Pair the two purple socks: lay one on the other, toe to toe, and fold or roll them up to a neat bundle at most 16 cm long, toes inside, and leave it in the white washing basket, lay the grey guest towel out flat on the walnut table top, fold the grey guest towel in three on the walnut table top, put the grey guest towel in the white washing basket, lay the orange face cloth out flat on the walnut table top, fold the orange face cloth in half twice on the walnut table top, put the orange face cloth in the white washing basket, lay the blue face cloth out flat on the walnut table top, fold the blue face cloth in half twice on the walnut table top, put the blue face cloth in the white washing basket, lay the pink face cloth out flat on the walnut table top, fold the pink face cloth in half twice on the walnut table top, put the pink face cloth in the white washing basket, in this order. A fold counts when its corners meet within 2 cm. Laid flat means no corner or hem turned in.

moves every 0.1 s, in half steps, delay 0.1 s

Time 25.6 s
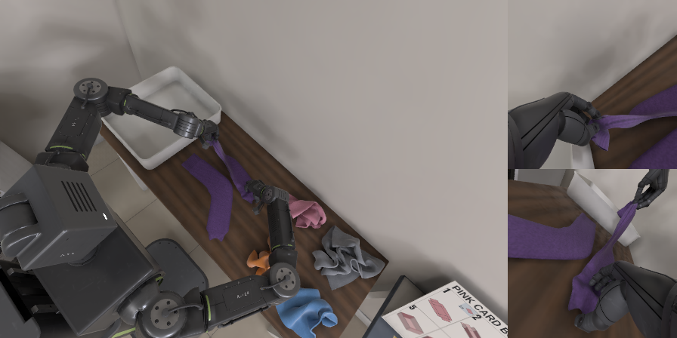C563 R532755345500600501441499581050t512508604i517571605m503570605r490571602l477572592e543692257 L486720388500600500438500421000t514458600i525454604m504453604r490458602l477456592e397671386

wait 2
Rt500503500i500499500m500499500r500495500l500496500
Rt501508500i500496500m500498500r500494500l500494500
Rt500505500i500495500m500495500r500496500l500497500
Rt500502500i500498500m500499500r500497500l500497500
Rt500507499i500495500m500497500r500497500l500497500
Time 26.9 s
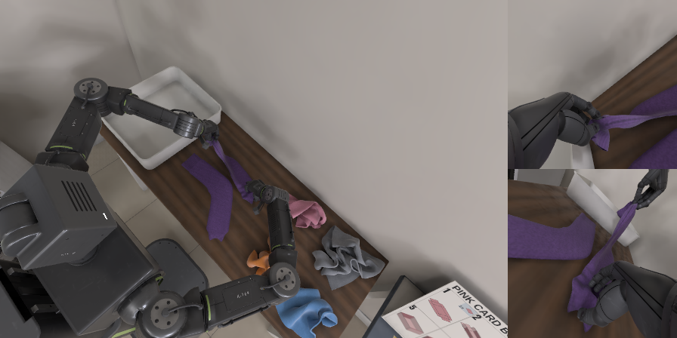C563 R532755346500600501441499581036t513517605i517566605m503565605r490563602l476564592e543692257 L486720388500600500438500421000t514458600i525454604m504453604r490458602l477456592e397671386

Ri500495500m500496500
Rt500505500i500495500m500496501r500494500l500495500
Rt500505500i500495500m500496501
Rt500505500i500494500m500495500r500495500l501495500
Rt500504500i500494500m500495500
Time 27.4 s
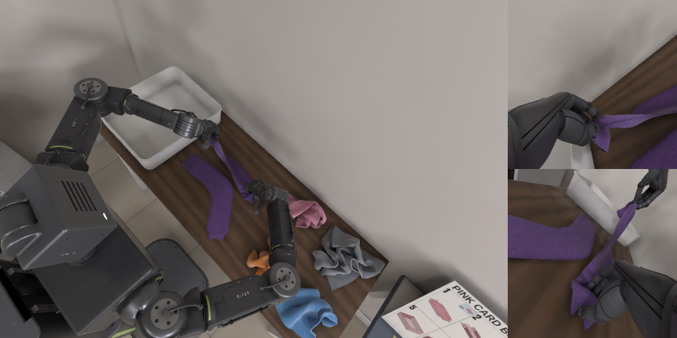C563 R532755346500600501441499581025t513522605i517561605m503559605r490556602l476558592e543692257 L486720388500600500438500421000t514458600i525454604m504453604r490458602l477456592e397671386

Rt500505500i501494500m500495500r500496500l500495500
Ri501494500m500495500
Rt500504500i500494500m500495500r500496500l500496500
Ri500494500m500495500
Rt500503500i500493500m500495500r500497500l500497500
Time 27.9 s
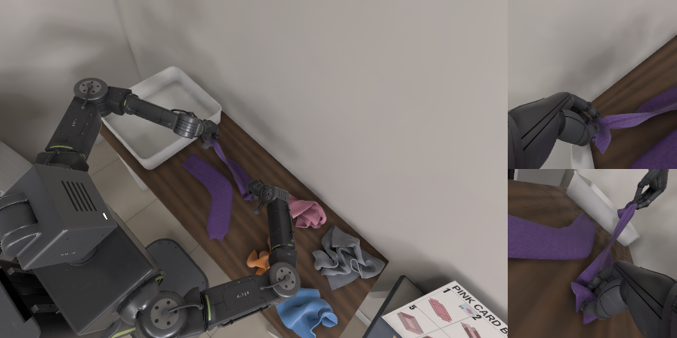C563 R532755346500600501441500581010t513529605i518553606m503550605r490550602l477551592e543692257 L486720388500600500438500421000t514458600i525454604m504453604r490458602l477456592e397671386

Rt500505499i500496499m500499500r500496500l500496500
Rt500511497i500494498m500498499r500495500l500495500
Rt501515495i499493497m500497498l500496500
Rt501514495i499493498m500496499
Rr500499500
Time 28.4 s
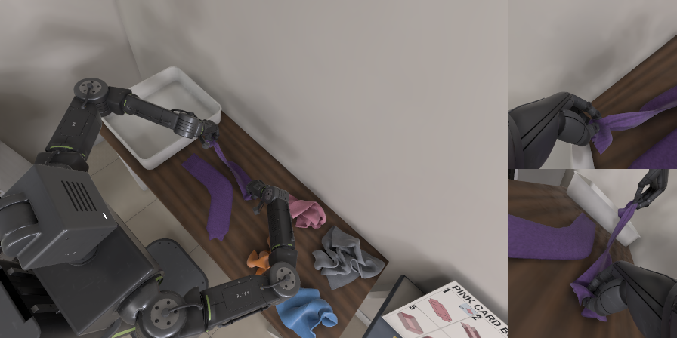C563 R532755346500600500441500581001t513535604i517548605m503548604r490544603l477546592e543692257 L486720388500600500438500421000t514458600i525454604m504453604r490458602l477456592e397671386

hold
Rt501513495i500493498m500496499r500499500l500499500
Ri500492497
Rr500499500
Rt501514494r500499500l500499500
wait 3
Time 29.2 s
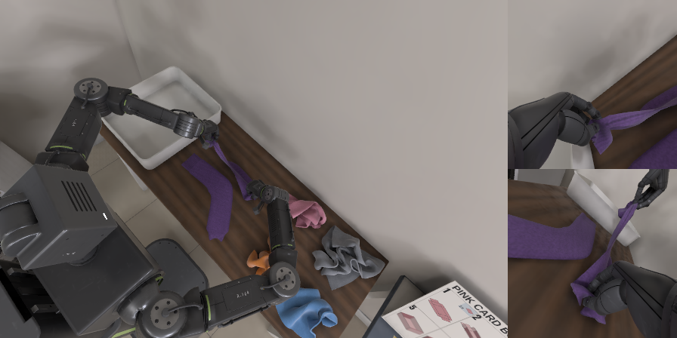C563 R532755346500600500441500581000t513535604i518548605m503547605r490542603l476544592e543692257 L486720388500600500438500421000t514458600i525454604m504453604r490458602l477456592e397671386

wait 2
R500500497
R500496497
R498486499
R496474499500502500500
R496462499500506500500
R494458498500508500500
R495454496500508500500
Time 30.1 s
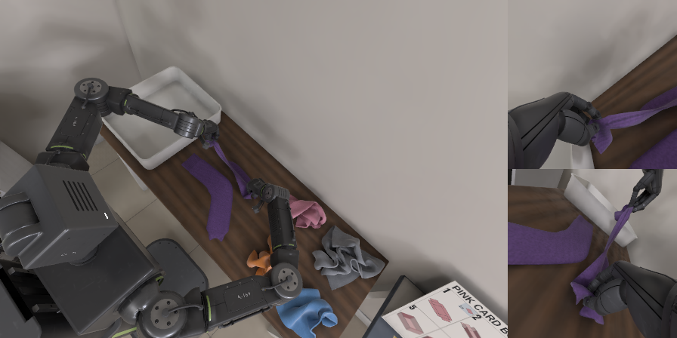C563 R531749346500600500443500582000t513535604i518548605m503547605r490542603l476544592e545689255 L486720388500600500438500421000t514458600i525454604m504453604r490458602l477456592e397671386

R496450495500510500500
R495442491500514500500e513462483
R491434485500522500500
R490428477499528502500
R486428472499532502500
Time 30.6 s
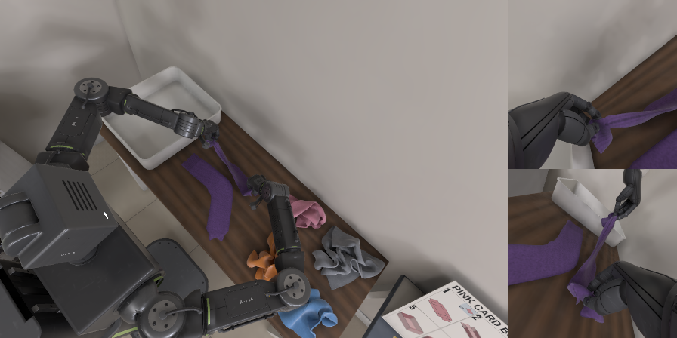C563 R530736343501600500455500589000t513535604i518548605m503547605r490542603l476544592e548681250 L486720388500600500438500421000t514458600i525454604m504453604r490458602l477456592e397671386

R484430468500534500500
R481438465500536500500
R481450463502536501500
R482462461500534503500t502513495
R483472457499532502500
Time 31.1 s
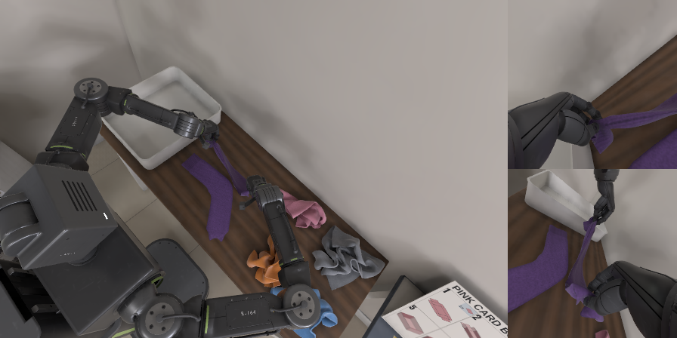C563 R526723335500600501483499599000t512535604i518548605m503547605r490542603l476544592e550674241 L486720388500600500438500421000t514458600i525454604m504453604r490458602l477456592e397671386

R481478453499532502500
R479484449500530500500
R479488449500528500500
R483492457500522500500
R489496469499516502500
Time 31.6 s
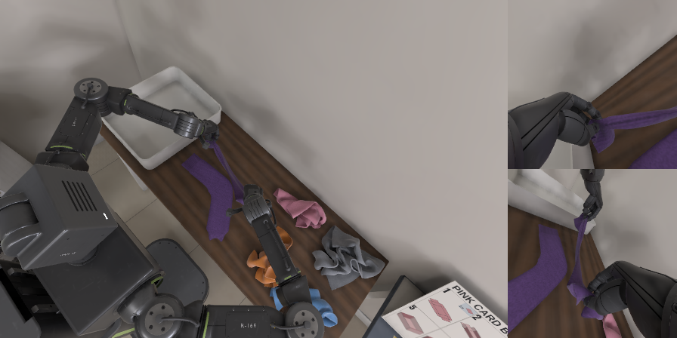C563 R523720325500600501503499600000t512535604i518548605m503547605r490542603l476544592e550672232 L486720388500600500438500421000t514458600i525454604m504453604r490458602l477456592e397671386

R493498482
hold
R497500498498502499500
hold
hold
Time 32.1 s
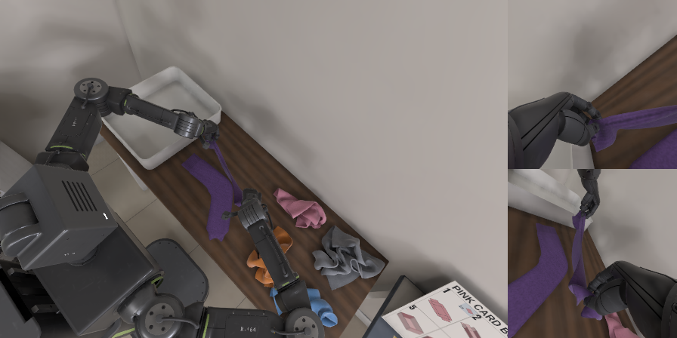C563 R522720323500600500507500600000t512535604i518548605m503547605r490542603l476544592e550672231 L486720388500600500438500421000t514458600i525454604m504453604r490458602l477456592e397671386

hold
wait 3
R504504501 L503504502e507492500
R510510503 L509510505e512488501
R515520507e499502504 L515520507e520490503
R518528509 L518528509e523500500
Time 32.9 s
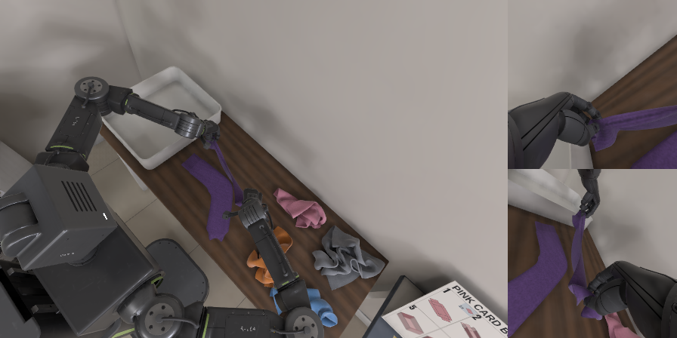C563 R524722324500600500507500600000t512535604i518548605m503547605r490542603l476544592e550673231 L488722389500600500438500421000t514458600i525454604m504453604r490458602l477456592e399670386

R512532507 L512530507e516504499
R503534500 L502534501
R485530491 L485530491
R466530482 L467530480
R452528473 L452528473
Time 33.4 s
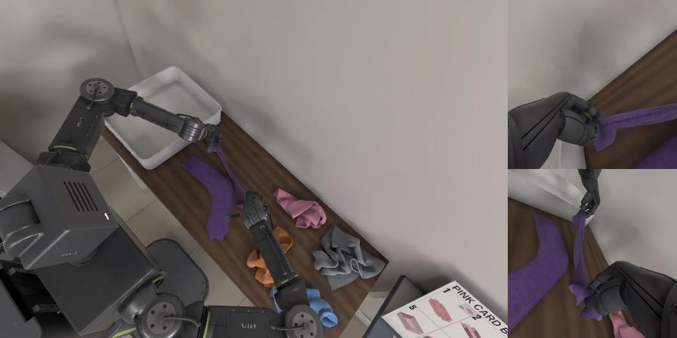C563 R523729324500600500507500600000t512535604i518548605m503547605r490542603l476544592e550676231 L488729389500600500438500421000t514458600i525454604m504453604r490458602l477456592e399672386

R446528469 L445528470
R448530470 L448530473
R452532473 L454532475
R459534478 L459534478
R463536479 L461536478
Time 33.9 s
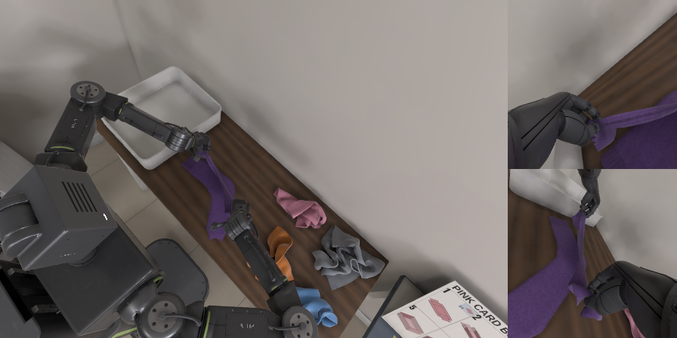C563 R512736318500600500507500600000t512535604i518548605m503547605r490542603l476544592e549681230 L477736383500600500438500421000t514458600i525454604m504453604r490458602l477456592e391675385

R465536480 L463536479
R465536480e496520502 L466536479
R466534482 L469534481
R471532482 L471532482
R472532484 L471532485
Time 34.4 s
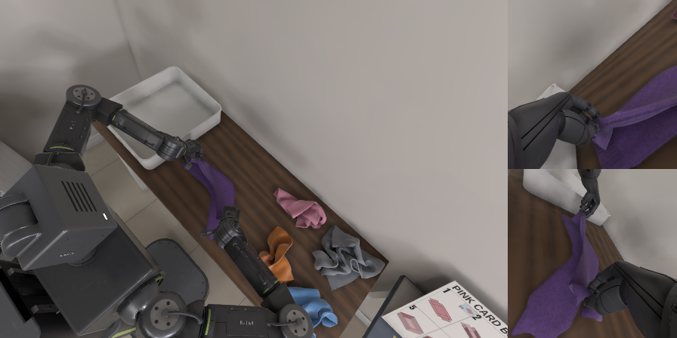C563 R505744314500600500507500600000t512535604i518548605m503547605r490542603l476544592e547687230 L470744379500600500438500421000t514458600i525454604m504453604r490458602l477456592e386679384

R472530484 L474530485
R474528485 L475528486
R477526487 L478526486
R483520489 L483520489e494504498
R488514493 L488514493e497498500
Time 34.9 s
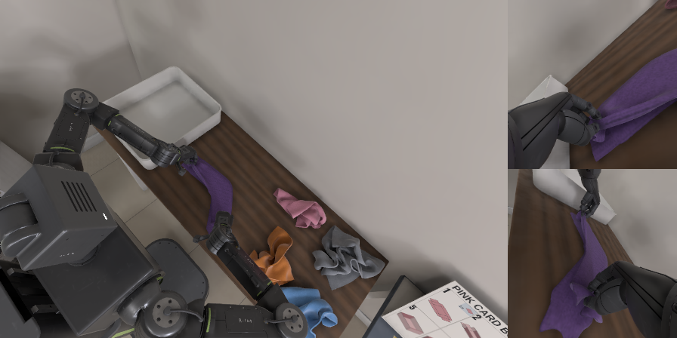C563 R500751311500600500507500600000t512535604i518548605m503547605r490542603l476544592e546692231 L464751376500600500438500421000t514458600i525454604m504453604r490458602l477456592e383681383

Le500498500
hold
R500500497
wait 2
R498500499 L500500500
R498502499 L502502504
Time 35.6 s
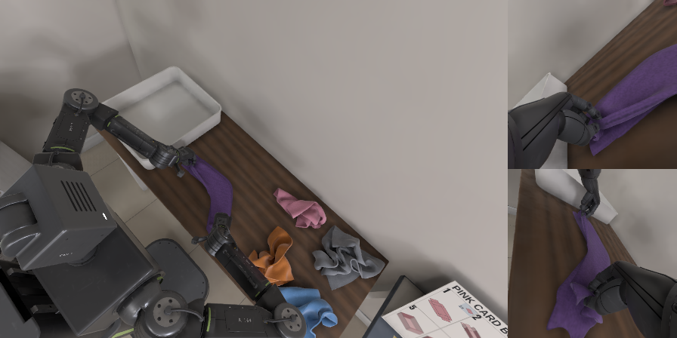C563 R500752311500600500507500600000t512535604i518548605m503547605r490542603l476544592e545692230 L464752376500600500438500421000t514458600i525454604m504453604r490458602l477456592e383681383

R497506500 L505506509
R496508499 L509508512
R496508499 L509506512
L507504508t502482490i492513495m500508497
R498502496t502509496i499494498r500501500l500501500 Lt501487494i492510496m500506498
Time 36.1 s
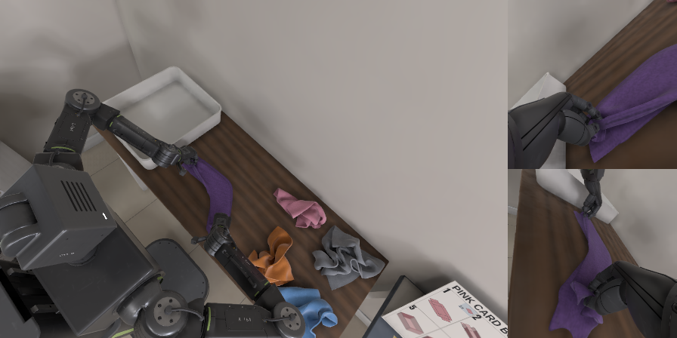C563 R499753311500600500507500600000t512535604i518548605m503547605r490542603l476544592e545693231 L466753378499600500438500421000t514458601i523453605m504453605r490458602l477456592e384682383

Rt501501499i500498499m501500499r500504500l500504500 L498500499t501489495i493509496m500505498
R498500493t501495501i500501500m501502500r500506500l501505500 L496500495t501494497i496508497m500504498r500499500l500499500
R499500492t501494501i500502500m500503500r500506500l500505500 L495498494t501505501i498503498m500500499r500495500l500495500
R497500490t500492501i500504501m500505501r500506500l501506500 L495498494t500513504i498498500m500497500r500493500l500494500
R497500490t500496500i500503500m500503500l500505500 L495498494t501514504i498499500r500494500l500494500
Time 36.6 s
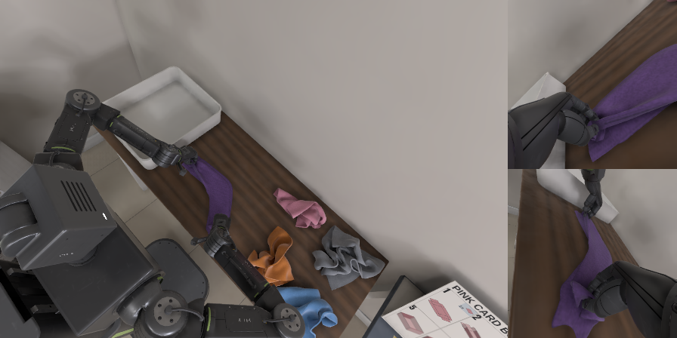C563 R499753310500600500507500600011t513528605i518551606m503551605r490551602l477552592e545694230 L465753378500600500438500421003t512466603i518451605m503451605r490452602l477451591e384682383

R497498490t500495500i500505500m500505500r500506500l500507500 L493500492t501516503i498495500m500494500r500493500l500493500
R499498489t500499500i500501500m500502500r500502500l500503500 L493500492t500506501i500498500m500498500r500497500l500496500
R499498489t500494500i500506500m500506500r500506500l500506500 L493500492t500506500i500494500m500494500r500493500l500493500
R499500489t500498500i500502500m500502500r500502500l500502500 L493498492t500500499i500498500m500498500r500497500l500497500
R500500490t500493500i500507500m500506500r500507500l500507500 L493498492t500506500i500493500m500494500r500493500l500493500
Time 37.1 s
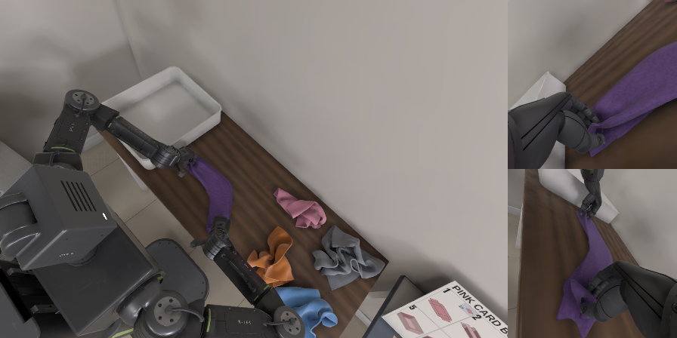C563 R499753308500600500507500600021t513523605i518556605m503556605r490557602l477559592e545693228 L464753376500600500438500421019t513476604i517445605m503445605r490444602l477443592e383682383

R500500490t500498500i500502500m500502500r500502500l500502500 L493498492t500502500i500498500m500498500r500498500l500498500
R499498492t500493500i500506500m500506500r500506500l500506500 L495500494t500507500i500494500m500494500r500494500l500494500
R498498493t500498500i500501500m500501500r500501500l500501500 L495500494t500502500i500498500m500498500r500498500l500499500
R498498493t500493500i500506500m500506500r500506500l500506500 L496498495t500506500i500494500m500494500r500494500l500494500
R499500494t500494500i500506500m500506500r500506500l500506500 Lt500505500i500495500m500495500r500495500l500495500
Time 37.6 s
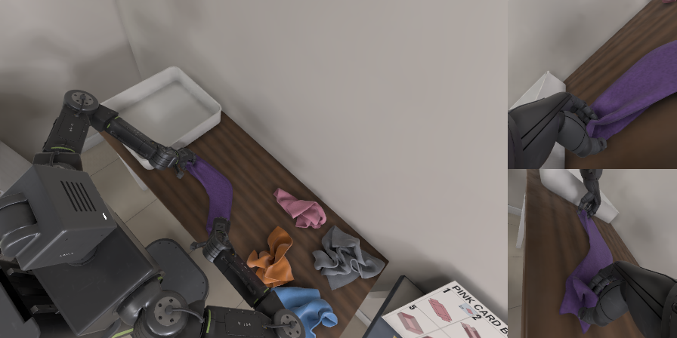C563 R499753306500600500507500600036t512515605i518564605m503564605r490564603l477566592e545693226 L463753375500600500438500421033t513484605i517438605m503438605r490437602l477435592e382682383

L498498496
hold
hold
R498498499t500498500i500501500m500502500r500502500l500501500 Lt500502500i500498500m500498500r500498500l500498500
R498492499500498500500i500502500l500502500 L501490498t500503500i500497500m500497500l500497500
R498482499500494500500 L502478497t500502500i500498500m500498500l500498500
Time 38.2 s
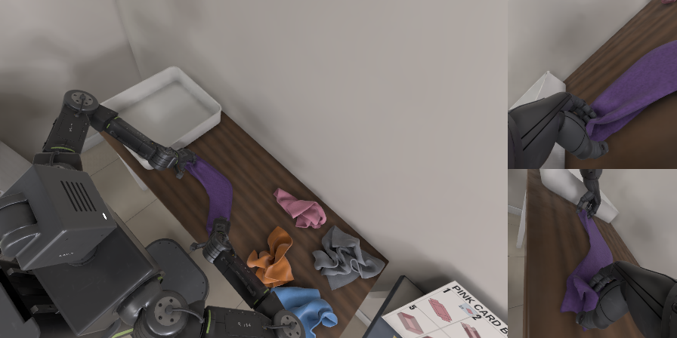C563 R499753306500600500507500600045t512511605i518568605m503568605r490569603l477571592e545693226 L463753375500600500438500421042t512488605i518433605m503433605r490433602l477431592e382682383

R498472499500490500500t500497500i500502500m500502500r500502500l500502500 L504462495t500503500i500497500m500497500r500497500l500497500
R500464497500488500500i500502500m500502500r500502500l500502500 L505448494
R500464497502486501500t500497500i500503500m500503500r500503500l500502500 L505440494t500503500i500498500m500498500r500497500e498472506
R502466497502486501500 L505438494i500498500m500498500l500499500e501470506
R508472496500486500500t500498500i500502500m500502500r500502500l500501500 L503438492m500499500
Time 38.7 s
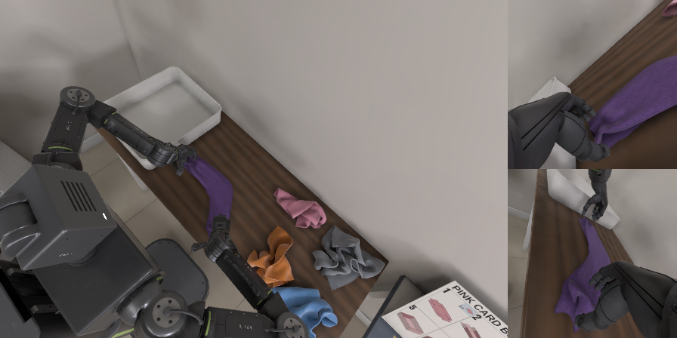C563 R499746306500600500497500600052t512507605i518572605m503572605r490572603l476574592e546688224 L464741374500600500438500421049t512492605i518430605m503430605r490429602l476428592e382678384

R508478496500486500500l500501500 L502440494
R508484496500488500500m500501500 L501450496
R505490496500492500500 L501464498
R502494497 L502480497
R501498498500498500500 L501490498
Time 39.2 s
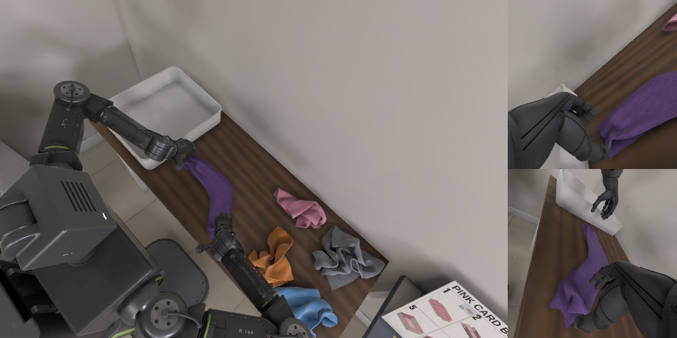C563 R501743305500600500490500599054t512506605i518572605m503573605r489573603l476575592e547684223 L465732373500600500438500421050t512492605i518429605m503430605r490429602l476427592e381674384

hold
L498498499
hold
Rr500499500l501499500
R497500500500502500500t501505500i500498500m500499500
R496500505500504500500t500502500m500498500r500498500
R494504508498508499500t500501500i500499500m500499500r500496500l500497500
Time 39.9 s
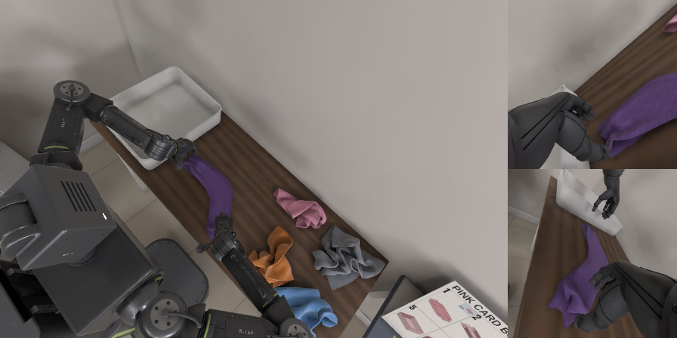C563 R501743306500600500491500600050t513509605i518571605m503572605r490571603l477573592e547684223 L465732373500600500438500421050t512492605i518429605m503430605r490429602l476427592e381674384

R493506512498512499500t500506500i500496500m500497500r500494500l500494500
R492508514497516500500t500504500i500495500m500495500r500497500l500497500e502512534
R491510515497516500500t500504500i500495500m500495500r500495500l500497500
R492512514497514500500t500504500i500495500m500495500r500495500l500497500
R491514511497512500500t500504500i500495500m500495500r500494500
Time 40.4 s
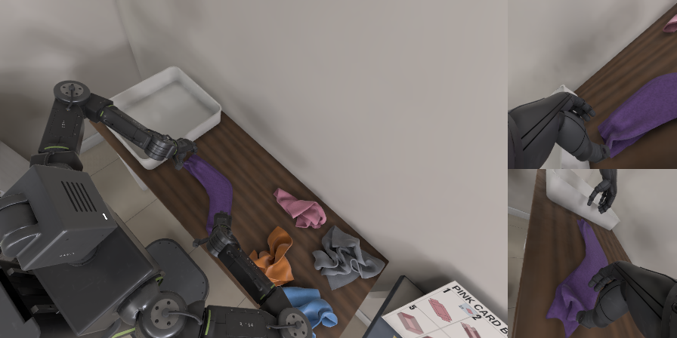C563 R499745309500600498501502600039t513514605i518565605m503566605r490564603l477567592e547687229 L465732373500600500438500421050t512492605i518429605m503430605r490429602l476427592e381674384

R494514508498510499500t500504500i500495500m500495500l500497500
R495516506498508499500i500498500m500499500r500497500l500495500
R496516505t500508498i500496499m500498499
R498518503t500500499i500499500m500499500l500498500
R499518502t500503500i500497500m500498500l500499500
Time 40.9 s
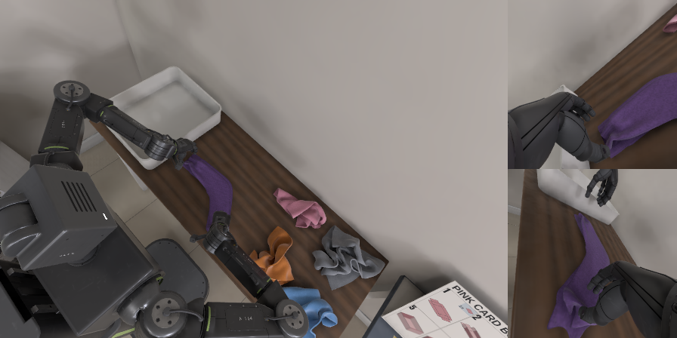C563 R498749311500600496506504600027t513521604i518559605m503561605r490560603l477562592e546691233 L465732373500600500438500421050t512492605i518429605m503430605r490429602l476427592e381674384

R498520499t500499501i500500501
R498522499t500501500i500499500
R498522499t500499500m500498500
R500516500
R498512499
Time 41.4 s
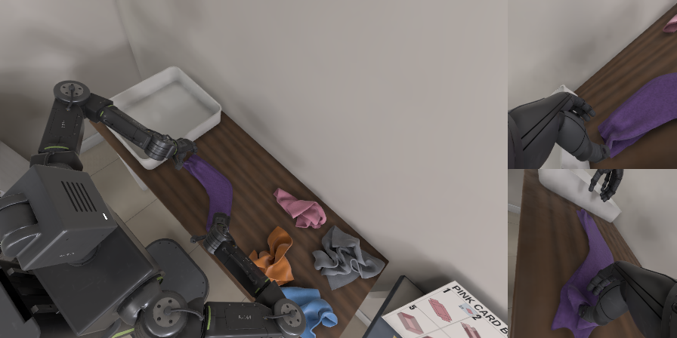C563 R498754311500600496506504600026t513520604i518558605m503559605r490560603l477561592e545693233 L465732373500600500438500421050t512492605i518429605m503430605r490429602l476427592e381674384

Ri500501500
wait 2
R500502497i500502500m500501500
hold
Rt500498500i500504500m500503500r500502500l500502500
R499500494i500505501m500503501
R500500493t500496500i500507501m500505501r500504500l500504500
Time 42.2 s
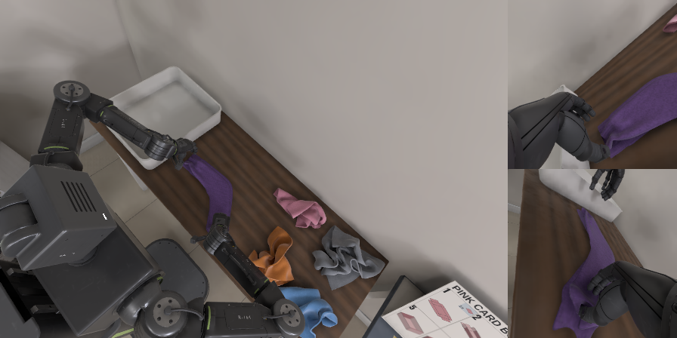C563 R498754310500600497506503600030t513518604i518561605m503561605r490561603l477563592e545694232 L465732373500600500438500421050t512492605i518429605m503430605r490429602l476427592e381674384

R499502492i500507501m500505501
Rt500496500i500508500m500506500r500504500l500504500
R498502493m500506500
R500502493500500500500t500496500i500508499m500507500r500503500l500503500
R500502493
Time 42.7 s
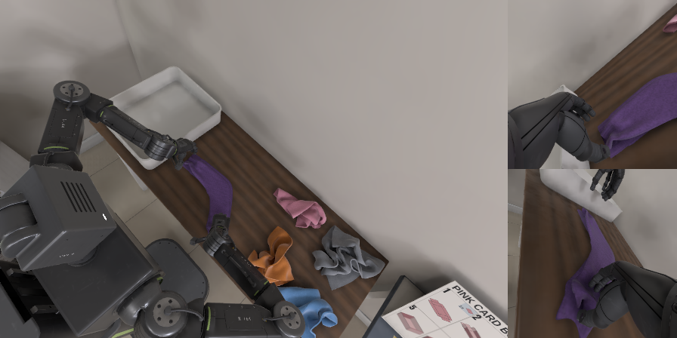C563 R498754309500600497506503600042t512513604i518568605m503568605r490566603l477568592e545694231 L465732373500600500438500421050t512492605i518429605m503430605r490429602l476427592e381674384

R499502492502500501500t500496500i500507499m500506500r500504500l500504500
R499502492i500504500
R499502492503502500500t500496500i500505500m500506500r500504500l500504500
Ri500503501m500504501
R498502493t500496500i500504500m500505501r500503500l500502500
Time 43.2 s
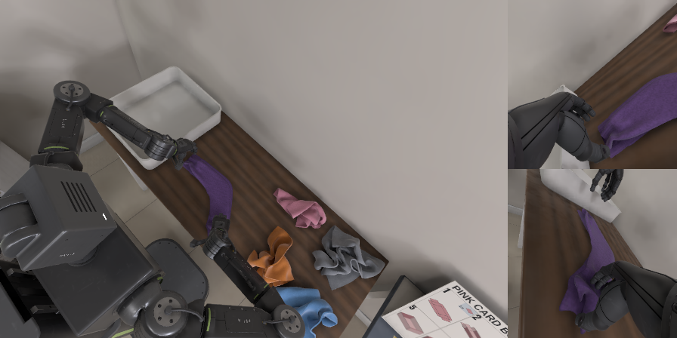C563 R498754308500600499507501600054t512508604i517575605m503574605r489571603l477574592e545694229 L465732373500600500438500421050t512492605i518429605m503430605r490429602l476427592e381674384

R500502493501500498500i500502500l500502500
R499502492503500500500t500496500i500504500m500505500r500504499l500503499
R499502492503500500500i500502500
R499502492504500501500t500496500i500503500m500506500r500504500l500504499
R499502492504500501500m500504501
